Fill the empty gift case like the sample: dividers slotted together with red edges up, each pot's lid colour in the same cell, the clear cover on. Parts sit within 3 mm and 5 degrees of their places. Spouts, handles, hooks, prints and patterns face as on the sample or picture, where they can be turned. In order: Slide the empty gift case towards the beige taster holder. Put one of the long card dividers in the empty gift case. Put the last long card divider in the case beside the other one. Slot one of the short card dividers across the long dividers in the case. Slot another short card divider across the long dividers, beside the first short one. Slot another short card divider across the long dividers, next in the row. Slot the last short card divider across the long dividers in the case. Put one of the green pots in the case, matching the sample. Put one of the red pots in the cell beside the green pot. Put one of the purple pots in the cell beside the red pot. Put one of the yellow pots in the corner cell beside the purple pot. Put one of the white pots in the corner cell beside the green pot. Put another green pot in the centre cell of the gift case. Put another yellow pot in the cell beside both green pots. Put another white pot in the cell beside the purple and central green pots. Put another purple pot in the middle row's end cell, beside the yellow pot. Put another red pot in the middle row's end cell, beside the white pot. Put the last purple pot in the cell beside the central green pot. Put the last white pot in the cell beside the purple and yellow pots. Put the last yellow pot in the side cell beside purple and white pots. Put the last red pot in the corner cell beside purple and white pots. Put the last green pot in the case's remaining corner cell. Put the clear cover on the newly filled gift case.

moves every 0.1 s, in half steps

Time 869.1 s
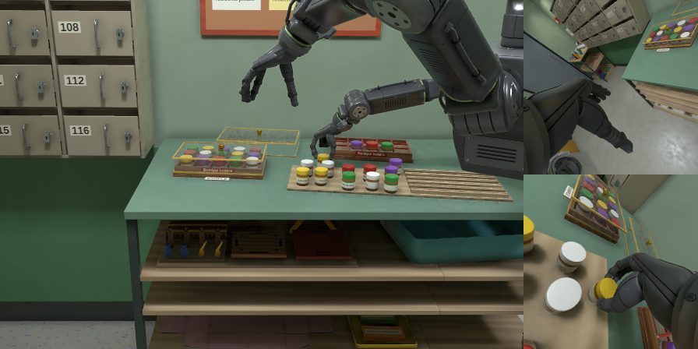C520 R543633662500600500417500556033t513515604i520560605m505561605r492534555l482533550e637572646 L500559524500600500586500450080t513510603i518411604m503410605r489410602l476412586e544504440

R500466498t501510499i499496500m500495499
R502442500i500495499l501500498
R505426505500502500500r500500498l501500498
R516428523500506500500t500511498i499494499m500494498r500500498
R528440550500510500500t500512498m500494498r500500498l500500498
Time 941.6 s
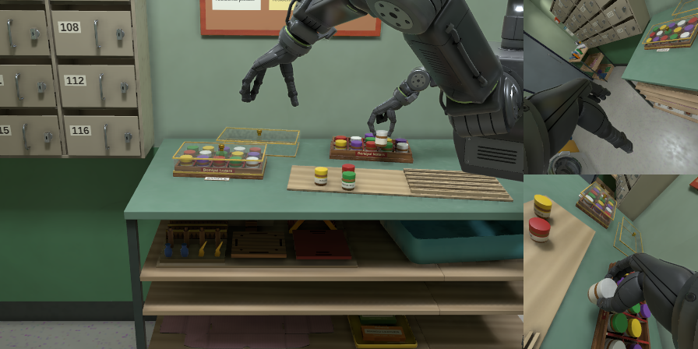C520 R591617679499600499408500539031t512515605i520559605m505560605r491534548l482535543e677551640 L500559524500600500586500450080t513510603i518411604m503410605r489410602l476412586e544504440

R548500651502562498500
R546500649502560500500
R547500647502560498500
R543502634502554498500
R537506612502548498500e445524521
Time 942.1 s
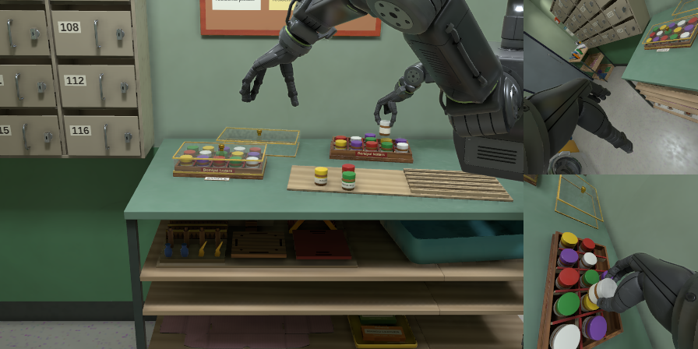C520 R601618711500600499434501575031t512515605i520559605m505560605r491535547l482535543e669556644 L501559524500600500586500450080t513510603i518411604m503410605r489410602l476412586e544504440

R526510580504534499500
R514510547504520499500
R506508521502510498500
hold
hold
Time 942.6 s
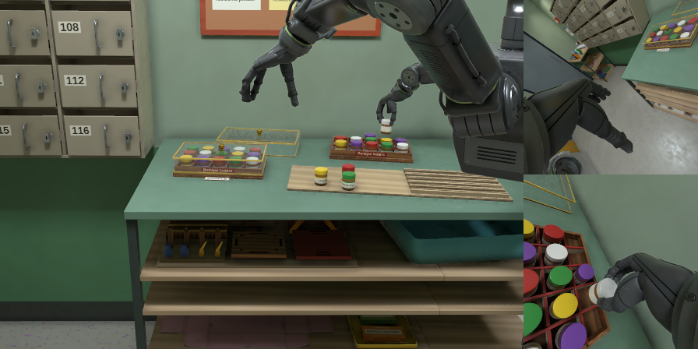C520 R604620722500600500447500585031t512515605i520559605m505560605r491535547l482535543e662559646 L501559524500600500586500450080t513510603i518411604m503410605r489410602l476412586e544504440

R500498498502500500500
hold
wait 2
R497506495
R495516493
R495532493
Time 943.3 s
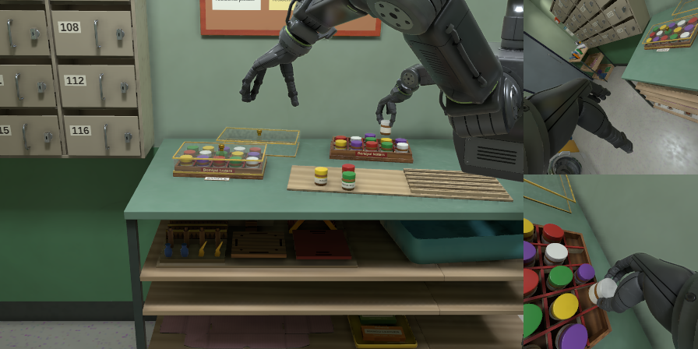C520 R604621722500600501447499585031t512515605i520559605m505560605r491535547l482535543e662560646 L501559524500600500586500450080t513510603i518411604m503410605r489410602l476412586e544504440

R499544494
R501552496
R501550496
R500536498
R500522498500500500500t501510498i499496499m500494498r500501500
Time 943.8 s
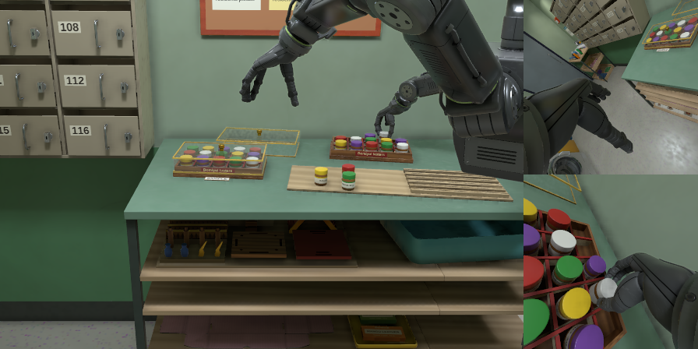C520 R603632722500600501447500585031t512515605i520559605m505560605r491535547l482535543e659563646 L500559524500600500586500450080t513510603i518411604m503410605r489410602l476412586e544504440

R500510498t500504500i500499500m500498500
R501504496t500499500i500501500m500501500r500499500
Rt500499500i500501500r500499500
R503496496t500499500i500502500m500502500
Rt500498500i500503500m500502500
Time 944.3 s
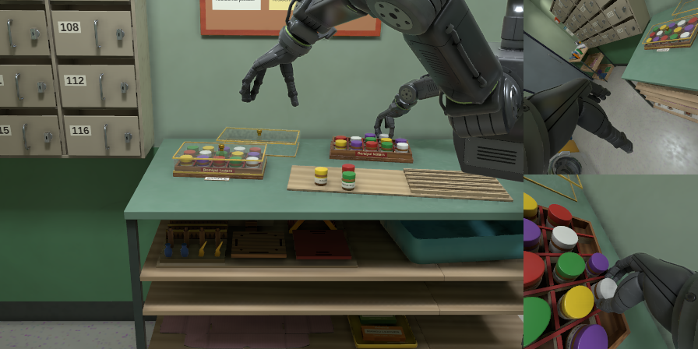C520 R603633722500600500447500585035t513513605i520560605m505561605r492535547l482535543e658564646 L500559524500600500586500450080t513510603i518411604m503410605r489410602l476412586e544504440

R500496498t500495500i500507500m500507500r500500501l500499501
Ri500507500m500507500l500500502
Rt500497500r500499505l500499503
Rr500499504l501498505
Ri499501500
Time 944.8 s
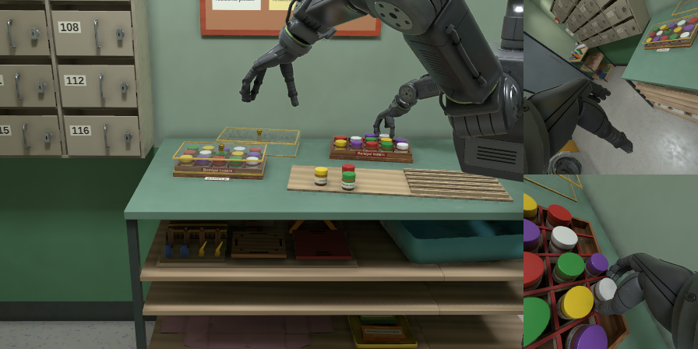C520 R603633722500600500447500585047t512509605i521568605m505569606r492534551l482534546e658564646 L500559524500600500586500450080t513510603i518411604m503410605r489410602l476412586e544504440

Rt500501500r500500502l500500502
R503498496t500504500i500497500m500497500r500500504l500500502
Rt500505500i500495500m500495500r500500503
Rt500505500i500495500m500495500
Rt500505500i500495500m500495500
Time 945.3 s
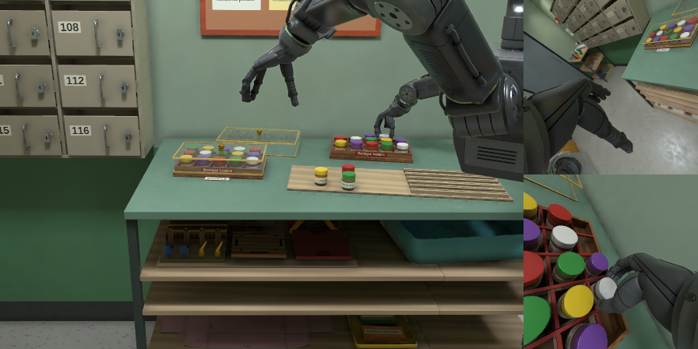C520 R604633722500600500447500585039t512513605i520564605m505565606r492534555l482533550e659564646 L501559524500600500586500450080t513510603i518411604m503410605r489410602l476412586e544504440

Rt500504500i500495500m500494500
Rt500504500i500495500m500494500
Rt500499500i500498500m500494500
Rt500504499m500499499
Rt501510498i499497499m500498498r500500498l500500499
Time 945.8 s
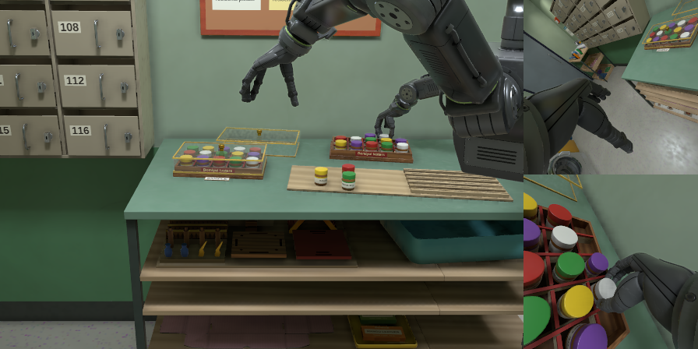C520 R604633722500600500447500585034t512514605i520560605m505560606r492534555l482533550e659564646 L500559524500600500586500450080t513510603i518411604m503410605r489410602l476412586e544504440

Rt501515497i499495499m500497498l501500498
Rt501512498m500495498r500500497
R500494498t501512498i500494499m500494498l501500498
R502492498r500500498l500500498
R502494500r500500498l500500498
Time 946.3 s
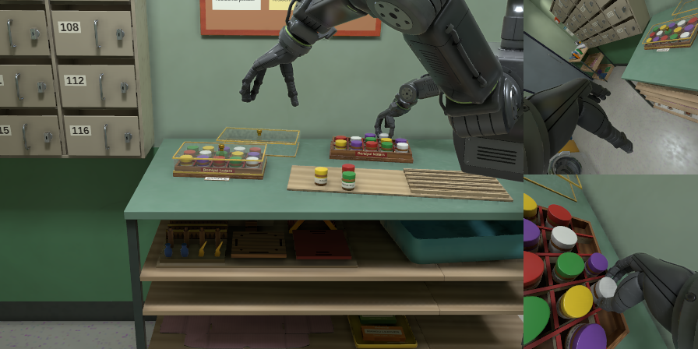C520 R604633722500600500447500585032t513516604i520560605m505560605r492533552l482533547e659564646 L500559524500600500586500450080t513510603i518411604m503410605r489410602l476412586e544504440

Rm500494499r500500498l500500498
R502498500
R502500498t500508499i499495499m500496499r500500499
Rt500503500i500498500m500499500
R501500496t500499500i500501500m500501500r500500501l500500501
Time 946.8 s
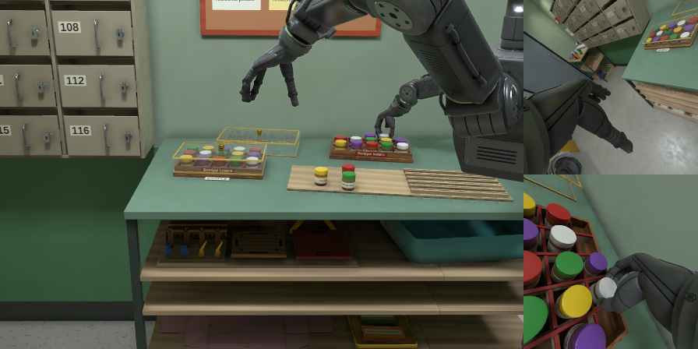C520 R604633722500600500447500585033t512515605i521561605m505561606r492533550l482533545e659564646 L500559524500600500586500450080t513510603i518411604m503410605r489410602l476412586e544504440

Rt500499500i500502500m500502500
R500496498t500499500i500502500
Rt500498500i500503500m500503500
Rt500495500i500506500m500506500r500500501
Ri500506500m500506500r500500502l500500501
